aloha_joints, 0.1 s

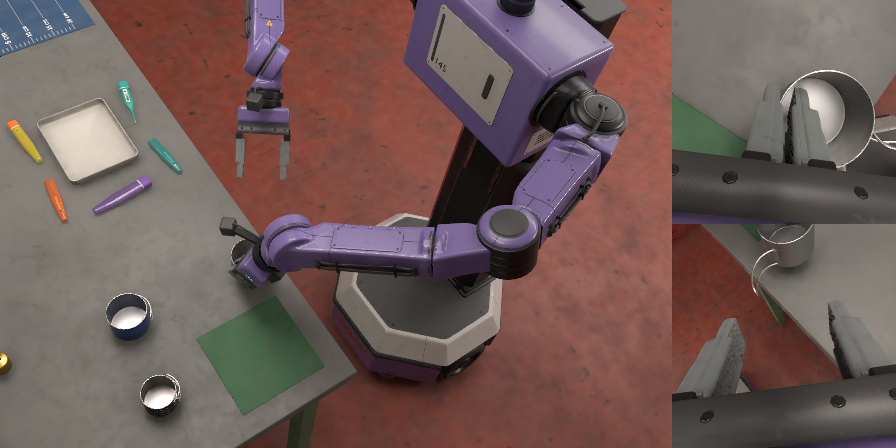R joints 119 52 47 119 85 22 3, 517 -92 131, 40 60 -69, 83 -56 0, 70. L joints 89 24 75 70 93 56 -41, 642 38 66, 22 -45 -87, -90 -43 0, 10. Torso joints 771. Camera 959 623 1214, -38 -41 -83, -82 56 9
[1.561, 0.427, 1.314, 1.218, 1.622, 0.978, -0.711, 0.10, 2.079, 0.912, 0.818, 2.082, 1.476, 0.381, 0.045, 0.74, 0.771]

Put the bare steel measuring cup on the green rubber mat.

[1.560, 0.456, 1.315, 1.210, 1.628, 0.981, -0.725, 0.00, 2.079, 0.910, 0.819, 2.082, 1.475, 0.381, 0.048, 0.74, 0.771]
